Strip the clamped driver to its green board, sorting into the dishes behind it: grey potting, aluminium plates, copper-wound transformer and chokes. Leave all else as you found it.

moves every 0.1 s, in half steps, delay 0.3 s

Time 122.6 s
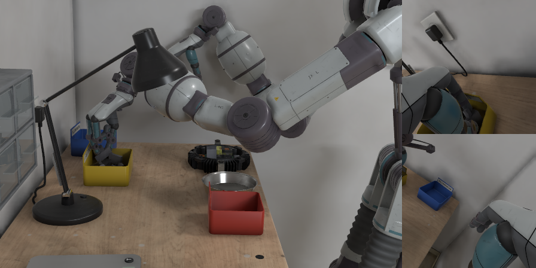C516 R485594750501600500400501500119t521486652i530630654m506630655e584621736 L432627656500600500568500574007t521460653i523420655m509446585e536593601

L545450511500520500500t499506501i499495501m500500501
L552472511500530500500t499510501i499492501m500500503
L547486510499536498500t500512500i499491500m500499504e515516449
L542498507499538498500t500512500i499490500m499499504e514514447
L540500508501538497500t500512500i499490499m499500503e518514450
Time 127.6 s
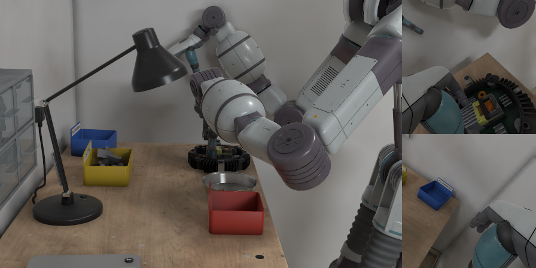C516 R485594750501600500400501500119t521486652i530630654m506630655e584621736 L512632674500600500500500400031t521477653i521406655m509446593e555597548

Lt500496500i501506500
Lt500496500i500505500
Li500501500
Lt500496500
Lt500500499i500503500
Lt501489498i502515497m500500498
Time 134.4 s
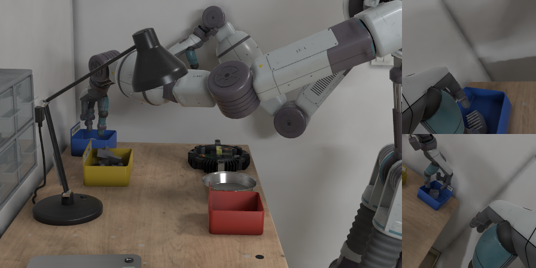C516 R485594750501600500400501500119t521486652i530630654m506630655e584621736 L422621696499600500563500422031t521477653i521406655m509445588e524574601

L602500478499522498500
L602500478499522498500
L604502477501522496500e528522436
L604502477501522496500
L604502477499522496500
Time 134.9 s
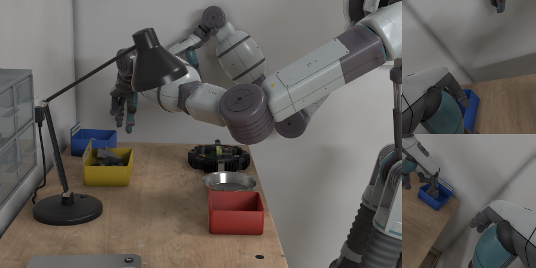C516 R485594750501600500400501500119t521486652i530630654m506630655e584621736 L448619690498600500548501412032t521478653i521405655m509446592e532585581

L602504478499522496500
L602502478501522497500
L604502477501522497500
L605502479499522496500
L603502480499522496500
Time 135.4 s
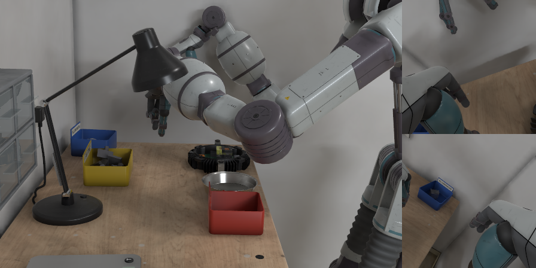C516 R485594750501600500400501500119t521486652i530630654m506630655e584621736 L476619684499600500530500405032t521478653i521405655m509446592e541590565

L602504478499522496500
L602506478499522498500
L600508478499520498500
L596514479499516498500
L571524486501510497500
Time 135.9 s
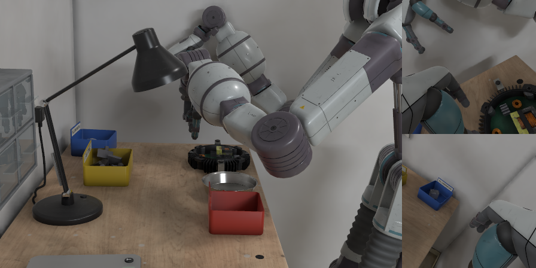C516 R485594750501600500400501500119t521486652i530630654m506630655e584621736 L503619678499600500511500401032t521478653i521405655m509446592e549593552

L544532492
L520522498499502496500
hold
hold
hold
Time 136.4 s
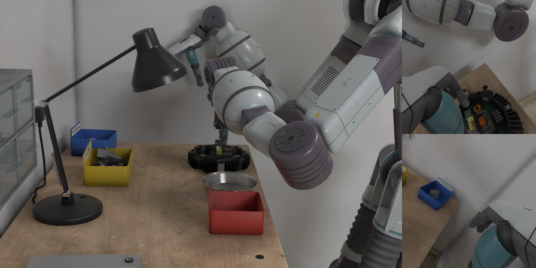C516 R485594750501600500400501500119t521486652i530630654m506630655e584621736 L523624674499600500501500400032t521478653i521405655m509446593e557596546

hold
Le512520511
Le529544524
Le538556534
Le538554538
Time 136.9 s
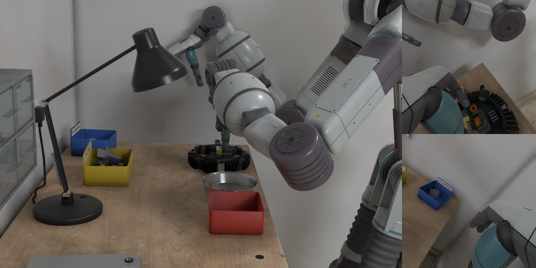C516 R485594750501600500400501500119t521486652i530630654m506630655e584621736 L523624674500600500500500400032t521478653i521405655m509446593e556596546

Le539554542
L500502500e540552546
Le539550548
Le529536539
hold
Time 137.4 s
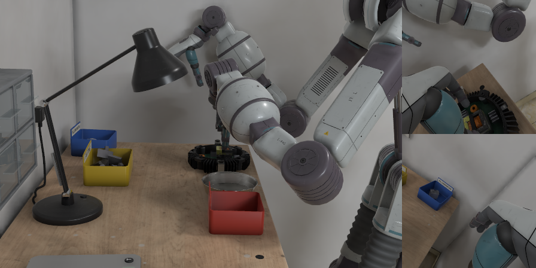C516 R485594750501600500400501500119t521486652i530630654m506630655e584621736 L522624674501600500500500400032t521478653i521405655m509446593e566610555

hold
hold
hold
hold
L502508499
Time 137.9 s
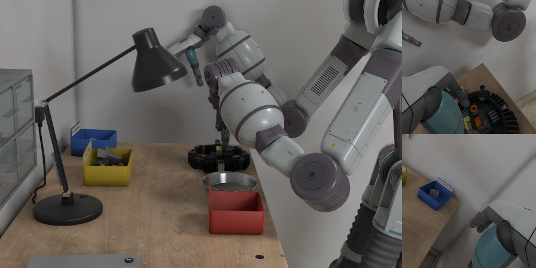C516 R485594750501600500400501500119t521486652i530630654m506630655e584621736 L522624674500600500500500400032t521478653i521405655m509446593e572617562

L502518499
L502526499
L500526500
L500522500
L500516500
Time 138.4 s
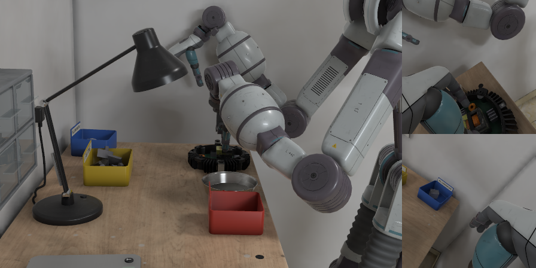C516 R485594750501600500400501500119t521486652i530630654m506630655e584621736 L523627674500600500500500400032t521478653i521405655m509446593e573617562

L500508500
hold
L500500500t500498500i500503499
Lt501495500i501507500
Li501506500
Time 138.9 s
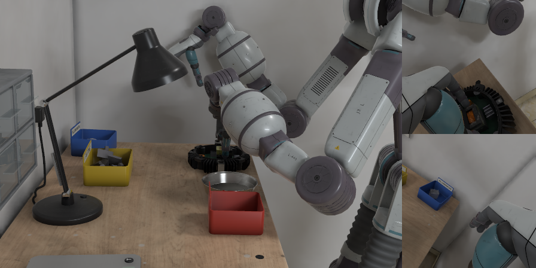C516 R485594750501600500400501500119t521486652i530630654m506630655e584621736 L523631674500600500500500400032t521478653i521405655m509446593e575618561

Lt500496500i500505500
Lt500501500i501506500
Li501506500
Li500502500
Lt501488498i501510497m500500499
Lt502474495i503521494m500500496
